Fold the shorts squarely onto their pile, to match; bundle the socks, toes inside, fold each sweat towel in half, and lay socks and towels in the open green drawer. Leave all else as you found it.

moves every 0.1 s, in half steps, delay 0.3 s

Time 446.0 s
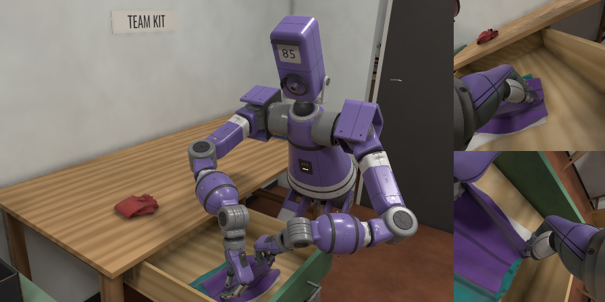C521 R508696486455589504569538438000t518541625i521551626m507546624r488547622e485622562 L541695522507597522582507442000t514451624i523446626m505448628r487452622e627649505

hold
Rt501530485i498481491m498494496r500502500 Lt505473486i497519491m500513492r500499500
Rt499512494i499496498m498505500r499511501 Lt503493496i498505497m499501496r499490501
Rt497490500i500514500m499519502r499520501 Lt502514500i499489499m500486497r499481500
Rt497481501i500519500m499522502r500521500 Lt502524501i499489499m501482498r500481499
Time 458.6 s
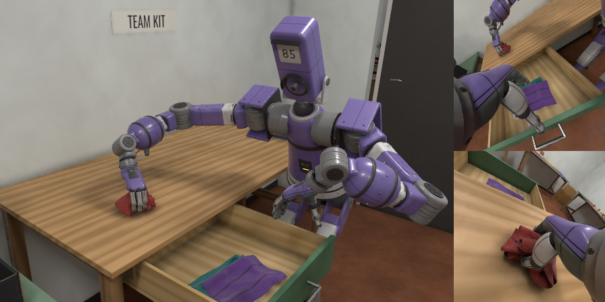C521 R429671565501600499547498412028t516523624i521566625m504566625r488563622e459608641 L556644504510599504581495441096t515512623i521396625m504394626r487394621e636623493

R500502502t499499500r500497499
Rt499500500i500498500m500498500r500497499
hold
Ri500498500
Rt500501500m500499500r500498500
hold
Rt500502500i500498500m500499500r500498500
Rm500499500r500498500
hold
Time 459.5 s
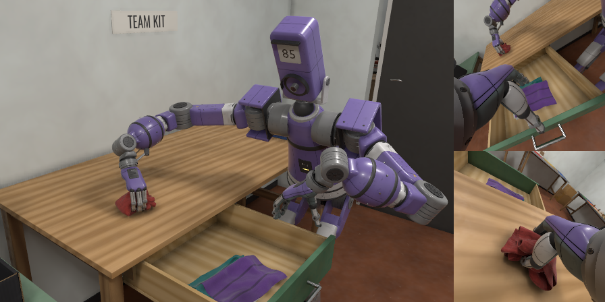C521 R429670565501600499547498412026t515522624i521563626m504563625r487559622e459608641 L556644504510599504581495441096t515512623i521396625m504394626r487394621e636623493

Rt500502500m500499500r500498500
Ri500498500m500499500r500498499
R500500500t500503500
Rm500499500r500498499
R498502500m500498500r500498500
Rt500503499i500498499r500497500
R500502500
Rt499503500
Ri501498500
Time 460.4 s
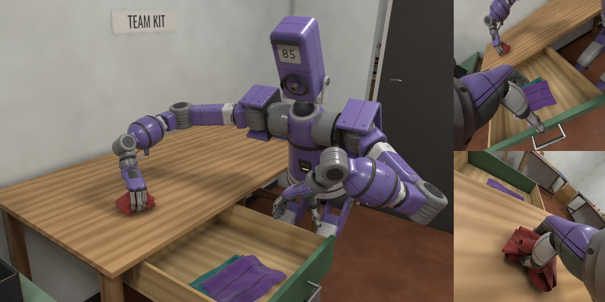C521 R429670565501600499547498412023t516523624i520561626m504561626r487556622e459608641 L556644504510599504581495441096t515512623i521396625m504394626r487394621e636623493

hold
Rm500499500
Rt500504500i500498500m500498500r500498500
hold
Rt500505499i500498499r500497499
Ri500497499m500498499
Rt500505499
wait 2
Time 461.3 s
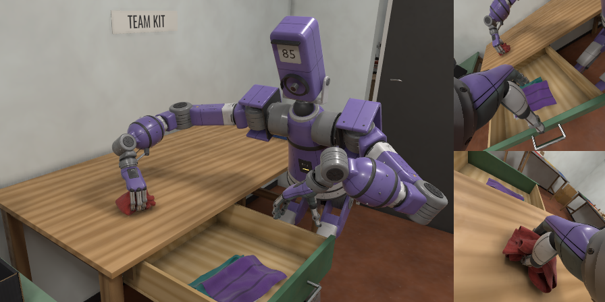C521 R429670565501600499547499412019t515524625i521558625m504558625r487554622e459608641 L556644504510599504581494441096t515512623i521396625m504394626r487394621e636623493

Rt500508499i499497500m500498500
Rt500513497i499494498m500497499
Rt501517496i499492498m500496499
R500500500t501515496i500492497r501497500
hold
R500500500m500496499
hold
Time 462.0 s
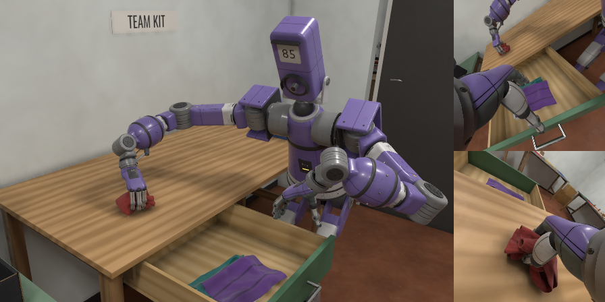C521 R429671565501600499547498412011t515530624i521556625m504556625r487554622e459608641 L556644504510599504581494441096t515512623i521396625m504394626r487394621e636623493

Rt502512497
Rt502513497
Rr500497499
R500502500i499493498
Rm500496498
hold
Rr500497499
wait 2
R500492500
R500482500
R500472500
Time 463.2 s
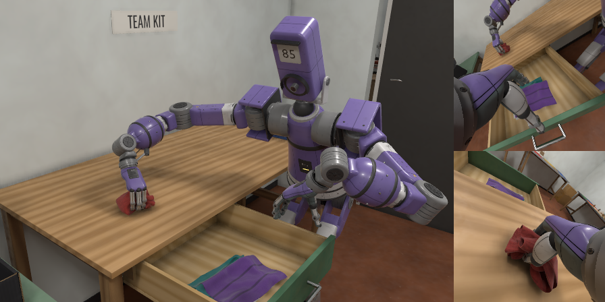C521 R429671565501600499547498412009t515531624i521555625m504555625r487552622e459608641 L556644504510599504581494441096t515512623i521396625m504394626r487394621e636623493

R500462500500500498500
R501458498
R505458497
R511462493
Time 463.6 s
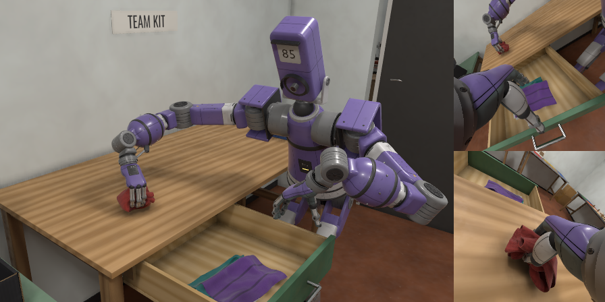C521 R429665565501600498547498412009t515531624i521555625m504555625r487552622e459607642 L556644504510599504581494441096t515512623i521396625m504394626r487394621e636623493

R515462492502500501500
R520464489
R522468489
R520476489
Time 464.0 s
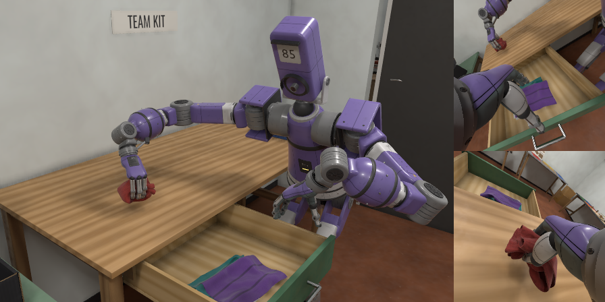C521 R431657564501600499547499412009t515531624i521555625m504555625r487552622e459605643 L556644504510599504581494441096t515512623i521396625m504394626r487394621e636623493

R517484492
R509492496
hold
hold
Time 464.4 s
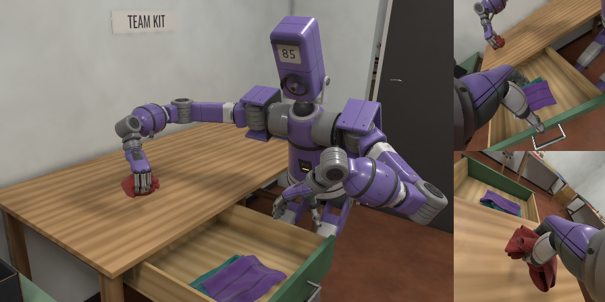C521 R436651562501600499547499412009t515531624i521555625m504555625r487552622e460604644 L556644504510599504581494441096t515512623i521396625m504394626r487394621e636623493

hold
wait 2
R513500493502502501500
R527500485
R544498477503502503500
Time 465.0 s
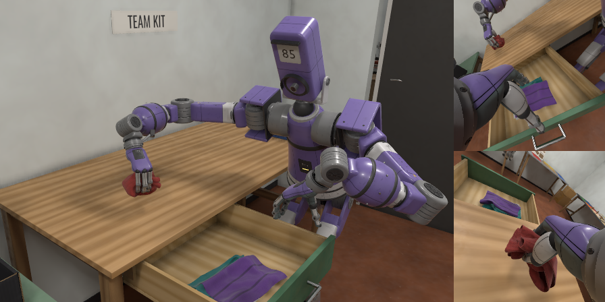C521 R436651562501600499547499412009t515531624i521555625m504555625r487552622e460604644 L556644504510599504581494441096t515512623i521396625m504394626r487394621e636623493

R553500473505502503500
R561500471505504503500
R561500471504504501500
R562500473504502501500
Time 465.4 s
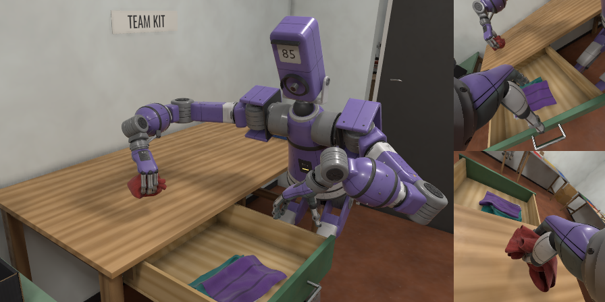C521 R444651558499600502546503411009t515531624i521555625m504555625r487552622e460604644 L556644504510599504581494441096t515512623i521396625m504394626r487394621e636623493

R562500475504502501500e495492489
R562500475505504503500e495492489
R563500477e496502482
R565502479504504501500i500493498e495506481
